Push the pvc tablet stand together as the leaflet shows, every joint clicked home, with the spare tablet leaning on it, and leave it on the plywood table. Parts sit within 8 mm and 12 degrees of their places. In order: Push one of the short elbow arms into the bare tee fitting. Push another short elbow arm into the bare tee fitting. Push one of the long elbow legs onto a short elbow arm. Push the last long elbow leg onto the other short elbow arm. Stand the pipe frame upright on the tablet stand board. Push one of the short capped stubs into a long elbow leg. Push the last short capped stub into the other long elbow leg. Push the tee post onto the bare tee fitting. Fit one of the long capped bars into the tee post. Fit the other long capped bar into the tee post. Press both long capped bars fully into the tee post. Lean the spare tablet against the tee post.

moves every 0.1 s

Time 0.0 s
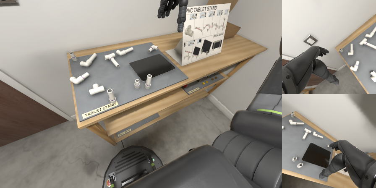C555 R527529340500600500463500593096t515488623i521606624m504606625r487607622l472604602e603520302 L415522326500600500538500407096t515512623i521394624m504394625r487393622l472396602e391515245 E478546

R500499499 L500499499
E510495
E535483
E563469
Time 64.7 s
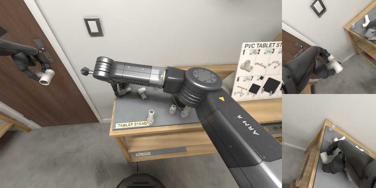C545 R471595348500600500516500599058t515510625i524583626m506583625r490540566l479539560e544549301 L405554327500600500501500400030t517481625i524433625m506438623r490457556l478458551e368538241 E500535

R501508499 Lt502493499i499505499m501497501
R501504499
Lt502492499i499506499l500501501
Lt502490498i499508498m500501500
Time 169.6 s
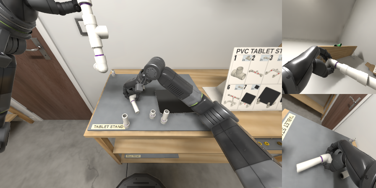C545 R489598337500600500409500541030t515523625i524568626m506569626r490540566l479539560e574582297 L469498323587510548478595522024t516473624i524432625m506435624r490457556l478458551e385574273 E500535

Rt501514496i498492497m500493497r500500498l500500498
Rt503525492i498486496m499487495r500500497
Rt503531489i498484495m499485494r500500497l501500497
Rt503531489r500500497
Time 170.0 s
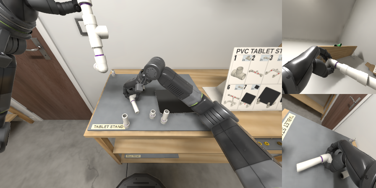C545 R489598337500600500409500541026t515525624i524566625m506567625r490540563l479539557e574582296 L469498323587510548478595522024t516473624i524432625m506435624r490457556l478458551e385574273 E500535

Rt503531489i497483495m500485494r500500497l501501497
R501496499t503530490i497484495r500500497
R501493499t503528491i498485496m500486495r500500497l500500498
R501486499t503525492i498487496m500488496r500501497l500500498
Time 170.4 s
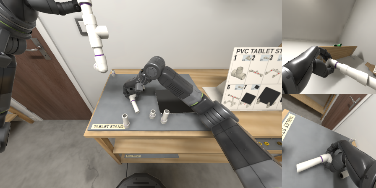C545 R489597337500600500409500542026t515525624i524566625m506566625r490540560l479540554e574581297 L469498322587510548478595522024t516473624i524432625m506435624r490457556l478458551e385574273 E500535

R500480499t502522493i498488496m500489496l500500498
R500476499t502520495i498490497m500491497r500501498l500501498
R501475499t502518495i498491497r500501498
R501480499t502517495m500492497l500501499
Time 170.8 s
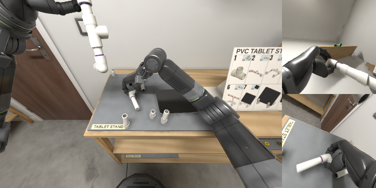C545 R489589337500600500409500541027t515524624i524566625m506567625r490541557l479540552e573577298 L469498322587510548478595522024t516473624i524432625m506435624r490457556l478458551e385574273 E500535

R501486499t502517496i499492498r500501499l500501499
R501493499t502520495i499490498m500491497r499502499
Rt502523493i498488497m500490496
hold
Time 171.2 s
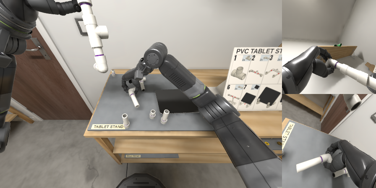C545 R489585337500600500409500541027t515524624i524566626m506567625r490543556l478541551e572575299 L469498323587510548478595522024t516472624i524432625m506435624r490457556l478458551e385574273 E500535

Rt501521494i498489497
Rm499490497
R501496498 L500498496
R499490498498500500500t502520495i498490497m500491497 L496498491500501501500
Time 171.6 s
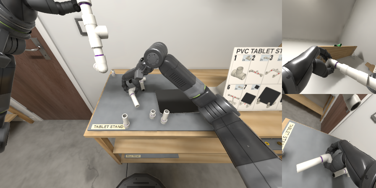C545 R489585337500600500409500541027t515525624i524566626m506567625r490543556l478541551e572575299 L469498322587510547478595522024t516473624i524432625m506435624r490457556l478458551e385574272 E500535

R496479496496501500500t502519495 L490497483500503501500
R493465494494501501500 L481495473501506502500e495507491
R490454493492501501500t502519495i499491497m500492497 L478495464501508503500e497511491
R489446493491502501500 L482498460501509503500e500513493
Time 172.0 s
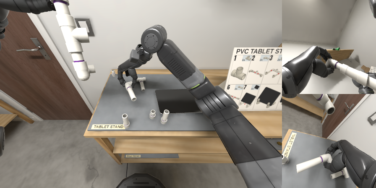C545 R486571335499600491410503543027t515524624i524566625m506567625r490543556l478541551e567567301 L461497311591512541477594525024t515472624i524432625m506435624r490457556l478458551e383577269 E500535

R488443492490502501500e480451505 L495503461501509503500e500513494
R488442492490502501500e481447502 L513511465501508503500e502513496
R488442492489502501500t502520495i498490498m500491497e481444498 L530517469501507503500e503512498
R488442492489502501500e476447494 L541521471501506502500e505511501
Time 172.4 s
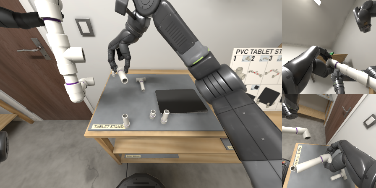C545 R480548332498597476411509544027t515524624i524566626m506567625r490543556l478541551e559547302 L467503298594515532476593528024t516472624i524432625m506435624r490457556l478458551e383582267 E500535

R489443491490502501500e474450491 L544523473501506502500e506510503
R489447489491501501500e477450487 L544523474501506502500e507508505
R493454487493501501500t502518495i498491497m500492497e485454485 L539521479501505502500e505504505
R498466484495501501500t502517495e497467488 L530518487500504501500e508507506
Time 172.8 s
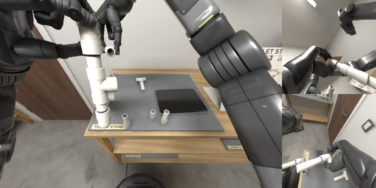C545 R476528327496594465411513544027t515524624i524566626m506567625r490543556l478541551e551527298 L483512288595516525476592531024t516473624i524432625m506435624r490457556l478458551e385584269 E500535

R503478483e506482492 L519513496
R505488486t502518495e507491497 L509508503500501501500
R504494490t502521494i499490497m500491497 L503504505
R502498494t502523494
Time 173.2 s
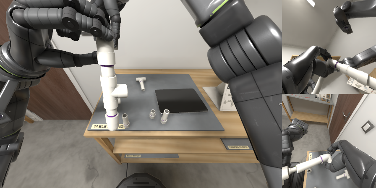C545 R477524322496593464412513545027t515524624i524566625m507566625r490543556l478541551e553522295 L486515289596517523476592531024t516473624i524432625m506435624r490457556l478458551e387586270 E500535

Lt501483495i499511497
R501499498499500500500i498490497
Rt502521494
Rt502520494
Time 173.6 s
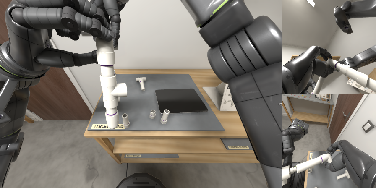C545 R477524322496593463412514545027t515525624i525566625m507567625r490543556l478541551e553522295 L486515289596517523476592531024t515472624i525432625m506435624r490457556l478458551e388586270 E500535

hold
Rt502519495i498491497m499491497
hold
R502498498501500500500t502518495
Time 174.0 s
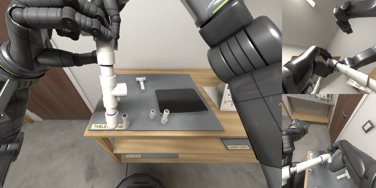C545 R477524322496593463412514545027t515524624i524566625m506567625r490543556l478541551e553522295 L486515289596517523476592531024t515472624i525432625m506435624r490457556l478458551e388586270 E500535

R502497497502501500500t502520495
R503495495504501500500
R503495494505502499500 Lt503484496m500505498
R503495493504502499500
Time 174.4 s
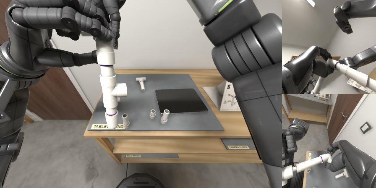C545 R478523321496595468413512547027t515525624i524566625m506567625r490543556l478541551e555521295 L486515289596517523476592531024t515473624i525432625m506435624r490457556l478458551e388586270 E500535

R503496493
R503496494501500500500
R503497495
R503497494
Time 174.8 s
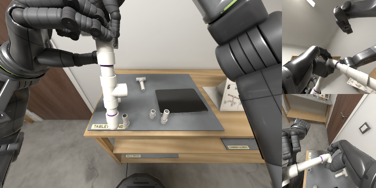C545 R478522319496595469413512547027t515525624i524566625m506567625r490543556l478541551e557520295 L486515289596517523476592531024t516473624i525432625m506435624r490457556l478458551e388586270 E500535

R503497493
R503497493
R503497494
hold
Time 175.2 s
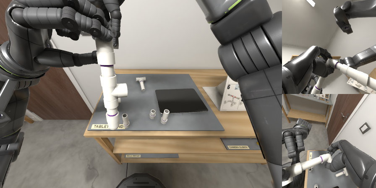C545 R479521317496595469413512547027t515525624i524566625m506567625r490543556l478541551e558520295 L486515289596517523476592531024t516473624i525432625m506435624r490457556l478458551e388586270 E500535

R501498497
hold
R501499498
hold
L501499499
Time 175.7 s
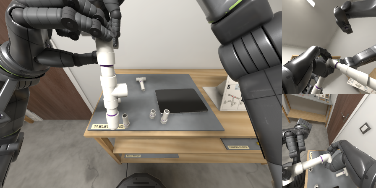C545 R479521317496595469413512547027t515525624i524566625m506567625r490543556l478541551e558520295 L486515289596517523476592531024t516473624i525432625m506435624r490457556l478458551e388586270 E500535

R502499495499499499500 L501499500
R502499490498497497500 L500499501
R502498489498497497500 L500500502
R502497491499498498500 L499500504
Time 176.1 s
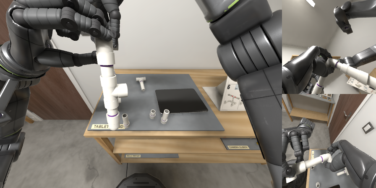C545 R479521315500595467412515545027t514526624i524567625m506568626r490543556l478541551e557520295 L486515289596517523476592532024t517472624i525431625m506435624r490457556l478458551e388587270 E500535

R503497492 L499501506
R503496491t503516495i498487497m501488496 L499501507t500487496i497514496
R503496492 Lt498489497m500507498
L499500505
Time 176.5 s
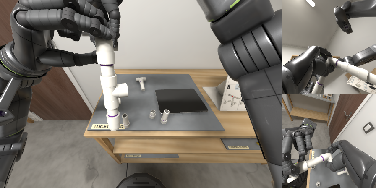C545 R479521313500595468412515545026t513529623i524569626m506571626r490543556l478541551e557520295 L486516290596517523476592532023t519468624i526427626m506433625r490457556l478458551e389588271 E500535

Li495519495m500508497
Ri498484496m500485495 Lt496491497i495518495
R502497495 L500499503i496517496
R501498498t503516495i498485496 L501498501
R500499500 L502498498t496490497i496519495
R500499502 L502498496
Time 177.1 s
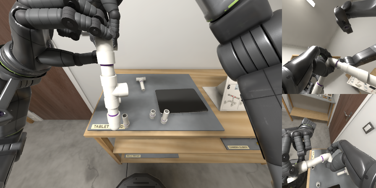C545 R479521314500595467412516545026t514528624i524568626m506570626r490543556l478541551e557520295 L486515290596517523476592532023t518470624i525430625m506435624r490457556l478458551e388587270 E500535

R500500502 L502497495t497486495i497515495m500505498
R501500503i498489497m500489497 L502497495
R501500502 Lt500482495i498511497m500502499
Rm500492497 Lt501478494i498511497m500504499
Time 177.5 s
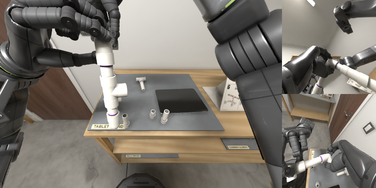C545 R479521315501594467412516544026t515525624i524566625m506567625r490543556l478541551e556520295 L486515289596517524476592531023t515474624i524434624m506437623r490457556l478458551e387586270 E500535

Lt502475492i498512496m500505498
Rt500519495i498492498m500493498
Lt502478493i498512496m500504498
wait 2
Rt499518495i499492498m500494498 Lt502479494i498511497m501504499
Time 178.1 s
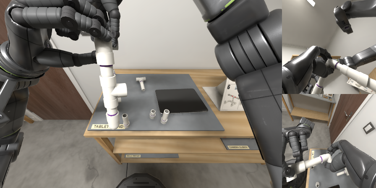C545 R479521315501594467412516544027t515525624i524566626m506567626r490543556l478541551e556520295 L486515289596517524476592531023t515473624i524434624m505437623r490457556l478458551e387586270 E500535

L502498497
R501498499 L501499499
R502498498t499511498i499496499m500497499 L500499500t502480495m500503499
R502498498t500502500i500499500m500499500 L500499500
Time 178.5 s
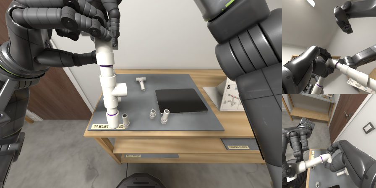C545 R479521315501594467412516544027t515525624i524567626m506568626r490543556l478541551e556520295 L486515290596517523476592531023t515472624i524432625m506436624r490457556l478458551e388587270 E500535

Rt501499500i500501500m500500499 Lt501483495i498511497
Rt501498500i500501500m500501500
Rt500498500i499502500m500501500 Lt500485496i498511497m501503499
Rt500497500i499502500m500502500 Lt500486496
Rt500493500i499508499m500508499r500498502l500499501
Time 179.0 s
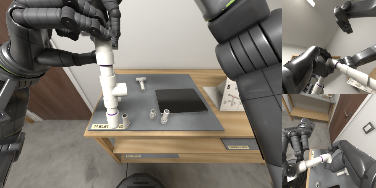C545 R479521315501594467412516544034t515521624i524570626m506571626r490543556l478541551e556520295 L486515290596517523476592531023t515472624i524432625m506436624r490457556l478458551e388587270 E500535

Rt500488500i500513499m500514499r500499504l500499503
Ri500512500r501497505l501497504
Ri500507500r500499506l501499505 Lt501484496
Rm500501500r500500504
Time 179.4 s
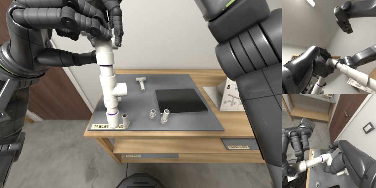C545 R479521315501594467412516544058t515511624i524583625m506584625r490540562l479539556e556520295 L486515290596517523476592531024t515473624i524432625m506436624r490457556l478458551e388587270 E500535

Rr500501503l500501503
Rr500500502l500500502
Rr500500502
Rl501500501
Rr500500501
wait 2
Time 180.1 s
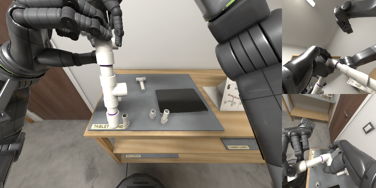C545 R479521315501594467412516544058t515510624i524583625m506583625r490541566l479539559e556520295 L486515290596517523476592531024t515473624i524432625m506436624r490457556l478458551e388587270 E500535

Le495495496
Le487487492
Le483482489
Le484481490
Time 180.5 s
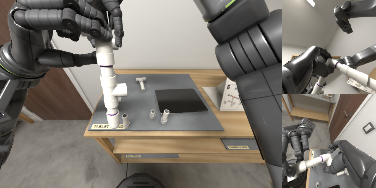C545 R479521315501594467412516544058t515510624i524583625m506583625r490541566l479539559e556520295 L486515290596517523476592531024t515473624i524432625m506436624r490457556l478458551e384583268 E500535

Le486482490
Le487483491
Le490485492
L501499499
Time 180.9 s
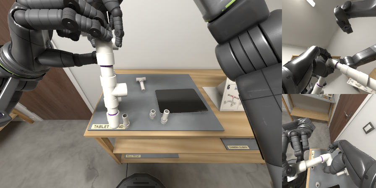C545 R479521315501594467412516544058t515510624i524583625m506583625r490541566l479539559e556520295 L486515290596517523476592531023t516473624i524432625m506436624r490457556l478458551e379576264 E500535

hold
hold
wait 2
R501497499
R501494500
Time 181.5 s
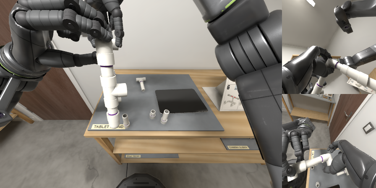C545 R479521315500594467412516544058t515510624i524583625m506583625r490541566l479539559e556520295 L486516290596517523476592531023t516473624i524432625m506436624r490457556l478458551e379576264 E500535

R502487502
R502482505
R502477507
R504476509499501501500e486480486
